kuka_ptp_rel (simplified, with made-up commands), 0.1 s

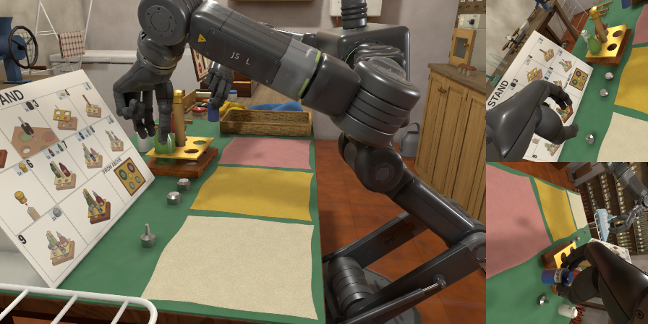R joints 109 53 -91 125 101 -48 -42, 421 -72 136, 42 10 -90, -24 97 0, 27, tips 15 25 124, 24 67 126, 6 66 125, -10 42 56, -22 42 51. L joints 94 73 -61 83 109 -85 -37, 501 419 192, 0 0 -100, -64 77 0, 36, tips 15 -21 124, 23 -72 126, 6 -72 125, -10 -40 66, -21 -39 60. Torso joints 193. Base. Camera 365 1066 385, -2 -93 -36, -100 3 0

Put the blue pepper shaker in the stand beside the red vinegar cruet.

R: PTP_REL {A1 0.22, A2 -2.97, A3 -0.01, A4 -1.10, A5 -0.98, A6 0.02, A7 1.82}
R: GRIP(12.6)
